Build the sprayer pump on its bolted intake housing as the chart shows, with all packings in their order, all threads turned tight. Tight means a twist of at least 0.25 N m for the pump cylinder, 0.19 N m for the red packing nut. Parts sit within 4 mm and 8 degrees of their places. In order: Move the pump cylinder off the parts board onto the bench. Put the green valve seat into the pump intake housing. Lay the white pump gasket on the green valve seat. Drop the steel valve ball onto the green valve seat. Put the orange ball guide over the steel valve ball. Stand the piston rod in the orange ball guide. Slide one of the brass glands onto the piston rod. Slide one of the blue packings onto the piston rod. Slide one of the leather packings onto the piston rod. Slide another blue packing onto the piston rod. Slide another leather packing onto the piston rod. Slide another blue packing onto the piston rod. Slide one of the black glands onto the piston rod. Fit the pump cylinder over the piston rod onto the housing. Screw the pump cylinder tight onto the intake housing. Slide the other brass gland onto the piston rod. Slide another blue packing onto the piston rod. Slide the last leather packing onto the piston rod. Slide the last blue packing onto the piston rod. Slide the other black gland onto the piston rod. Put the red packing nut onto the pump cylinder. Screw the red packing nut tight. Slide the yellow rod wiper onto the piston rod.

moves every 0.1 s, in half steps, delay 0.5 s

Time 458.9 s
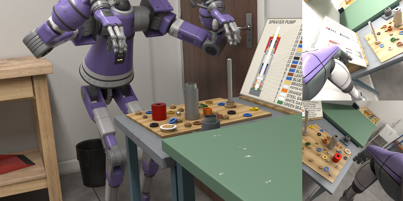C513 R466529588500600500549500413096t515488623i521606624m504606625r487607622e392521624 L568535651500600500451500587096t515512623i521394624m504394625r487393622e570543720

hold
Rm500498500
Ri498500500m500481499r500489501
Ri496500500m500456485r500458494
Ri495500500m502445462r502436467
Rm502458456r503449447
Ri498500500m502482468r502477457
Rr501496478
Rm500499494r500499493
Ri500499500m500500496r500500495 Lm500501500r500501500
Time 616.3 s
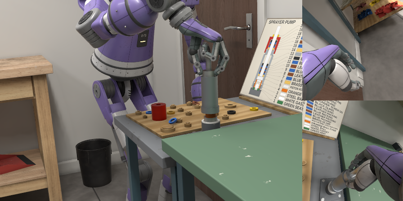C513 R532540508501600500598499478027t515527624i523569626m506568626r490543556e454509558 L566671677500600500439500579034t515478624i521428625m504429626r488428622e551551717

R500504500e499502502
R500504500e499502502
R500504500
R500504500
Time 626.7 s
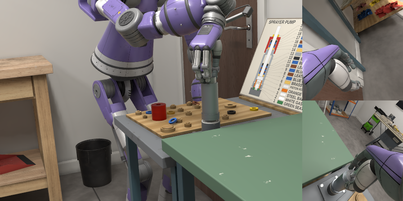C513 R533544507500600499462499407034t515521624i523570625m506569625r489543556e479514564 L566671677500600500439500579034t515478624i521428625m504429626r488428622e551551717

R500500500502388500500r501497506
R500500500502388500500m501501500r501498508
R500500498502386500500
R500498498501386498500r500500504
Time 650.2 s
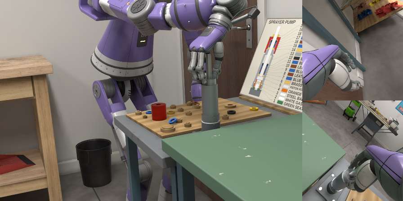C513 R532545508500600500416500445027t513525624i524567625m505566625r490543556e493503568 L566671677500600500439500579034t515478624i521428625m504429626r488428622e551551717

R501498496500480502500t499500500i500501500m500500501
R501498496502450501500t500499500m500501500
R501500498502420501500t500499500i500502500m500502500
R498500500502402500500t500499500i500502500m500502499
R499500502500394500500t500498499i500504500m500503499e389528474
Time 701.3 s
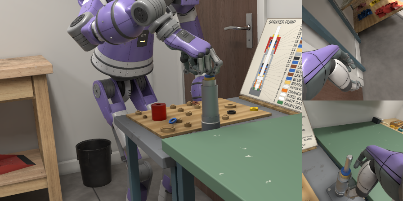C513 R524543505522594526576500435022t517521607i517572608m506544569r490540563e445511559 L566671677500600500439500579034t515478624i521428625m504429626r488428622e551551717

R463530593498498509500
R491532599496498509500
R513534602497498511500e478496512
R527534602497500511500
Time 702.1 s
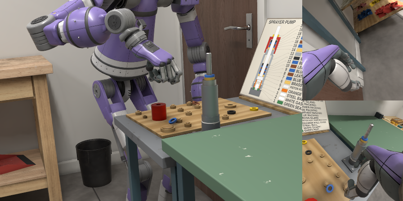C513 R506553536512597520576504436021t517521607i517572608m506543574r490540566e412510571 L566671677500600500439500579034t515478624i521428625m504429626r488428622e551551717

R534532599494500510500
R535532601497498511500
R534532599497498511500
R532532597494498510500
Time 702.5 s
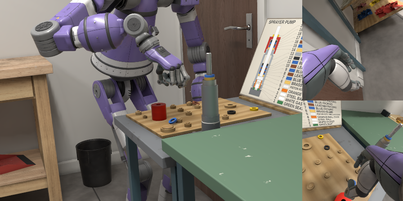C513 R512560557505598517576507436021t517521607i517572608m506543574r490540566e417518572 L566671677500600500439500579034t515478624i521428625m504429626r488428622e551551717

R533534599494498510500
R531536593494500510500
R527542578496500509500e558542535
R517544551
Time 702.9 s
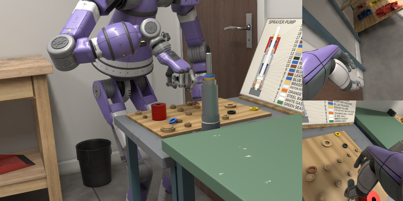C513 R520567578497599513576511436021t517521607i517572608m506543574r490540566e428531576 L566671677500600500439500579034t515478624i521428625m504429626r488428622e551551717

R508540523
R502524508
R500508502500500500500
hold
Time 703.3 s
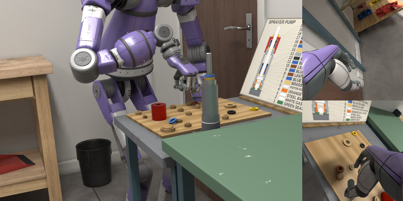C513 R526576598490599509575514436021t517521607i517572608m506543574r490540566e442542583 L566671677500600500439500579034t515478624i521428625m504429626r488428622e551551717

hold
R500508498
R501514498
R502516500
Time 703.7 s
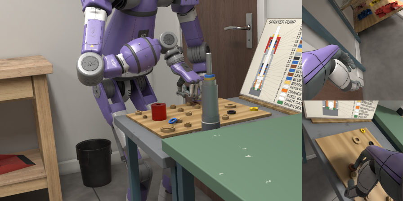C513 R527580599490599509575514436021t517521607i517572608m506543574r490540566e443544586 L566671677500600500439500579034t515478624i521428625m504429626r488428622e551551717

R503514503
R506510507
R508508508
R508504508
R508504506
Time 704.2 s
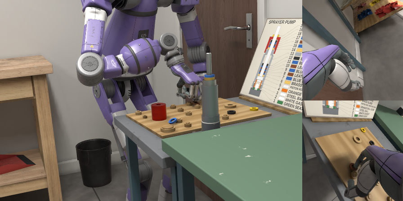C513 R527582599490599509575514436021t517521607i517572608m506543574r490540566e443544586 L566671677500600500439500579034t515478624i521428625m504429626r488428622e551551717

hold
R502502501
R500502502
Ri500501501
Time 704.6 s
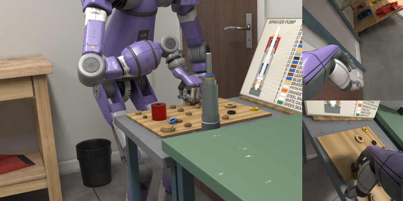C513 R528584600490599509575514436021t517521607i517572607m506543574r490540566e444545588 L566671677500600500439500579034t515478624i521428625m504429626r488428622e551551717

hold
hold
R500492500502502500500
R501476498503504497500i500502502
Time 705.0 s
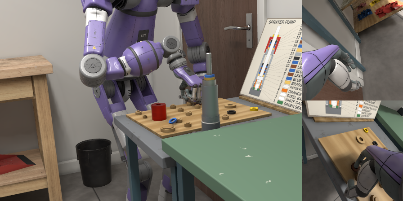C513 R529584601490599509575513435021t517521607i517571607m506543574r490540566e445546588 L566671677500600500439500579034t515478624i521428625m504429626r488428622e551551717

R504472493503510489500i500501501
R507478488507518480500i500500499
R509486487508524475500i500499499e471500507
R509490487510526473500e470502512
R511496487510526473500
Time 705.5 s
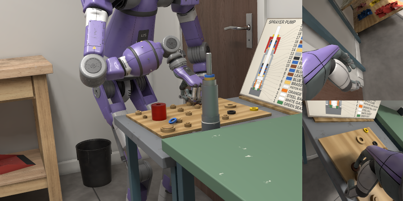C513 R529583601490599510575514435021t517521607i517572608m506543574r490540566e445546588 L566671677500600500439500579034t515478624i521428625m504429626r488428622e551551717

R509504487510526473500
R508516490506520476500
R506532492504514483500
R503528497502508491500
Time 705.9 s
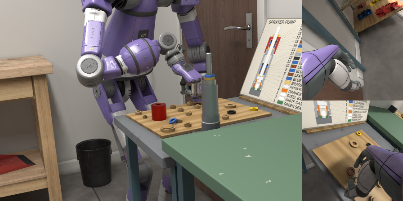C513 R532578599509598515565506424021t517521607i517572608m506543574r490540566e440546589 L566671677500600500439500579034t515478624i521428625m504429626r488428622e551551717

hold
R500502500
hold
Rt500501500i500499500
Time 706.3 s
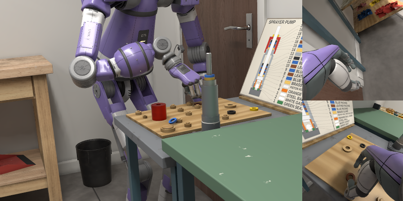C513 R534580597526595518555501416021t517521607i517572608m506543574r490540566e434548594 L566671677500600500439500579034t515478624i521428625m504429626r488428622e551551717

R500506500t500505500i500495500
R500512500
R500514500i500495500
Ri501495500
Rt501502500i501495500
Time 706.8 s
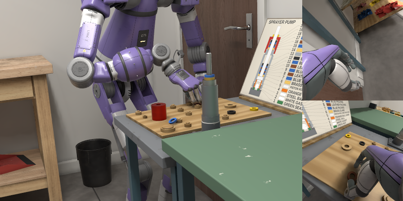C513 R534583597529594518552500415021t517521607i517572608m506543574r490540566e433548596 L566671677500600500439500579034t515478624i521428625m504429626r488428622e551551717

Rt501502500i501495500
Rt500501500i500499500
Rt499501499i500498499r500500499
Rt499503498i500497498m500500497r500500497
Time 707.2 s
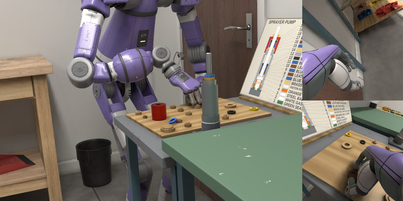C513 R535585597529594518552500415013t517526607i518565608m506543574r490540566e433548596 L566671677500600500439500579034t515478624i521428625m504429626r488428622e551551717

Rt500503498
R500490500t500505498i501494498m500500497r500500497
R502476500t500504498m500500497r500500497
R502454481t500502499i501495498m500500497e505486472
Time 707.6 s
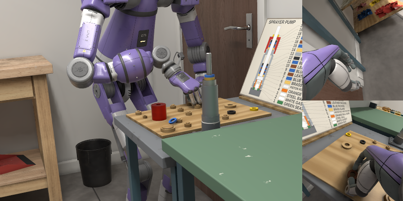C513 R535585597529594518552500415012t517527607i518564608m506543574r490540566e433548596 L566671677500600500439500579034t515478624i521428625m504429626r488428622e551551717

R499436455500496500500m500500497r500501498
R497424429500494500500m500501498
R496424417502492500500
R497424410500492500500
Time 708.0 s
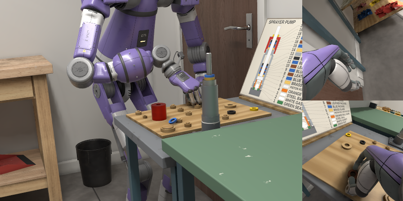C513 R535583597529594518552500415011t517528607i518564609m506543570r490540562e433548596 L566671677500600500439500579034t515478624i521428625m504429626r488428622e551551717

R497426410500492500500
R496426408500494500500m500500501
R496426408500494500500
R497428412500492500500
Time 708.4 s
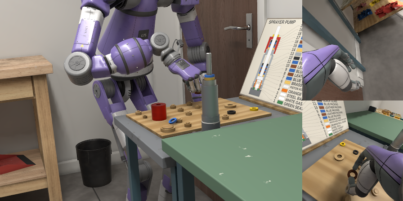C513 R534566582529594519556500417012t518528607i518564608m506544567r490541560e433541584 L566671677500600500439500579034t515478624i521428625m504429626r488428622e551551717

R498426408500492500500
R496426408500494500500
R497426410500494500500
R497428410500494500500
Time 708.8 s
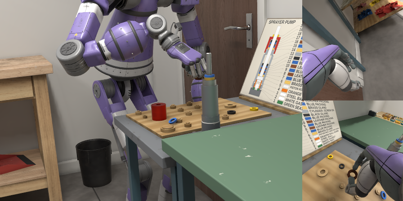C513 R533551563527594520560500420012t518528607i518564608m506544568r490541560e432530573 L566671677500600500439500579034t515478624i521428625m504429626r488428622e551551717

R496428408500492500500t499502498
R497436404500492500500i501495498m500500499
R496450398500492500500t499503498i501494497r500500499
R496474392500494500500t499504498i501493497m500500498r500501498
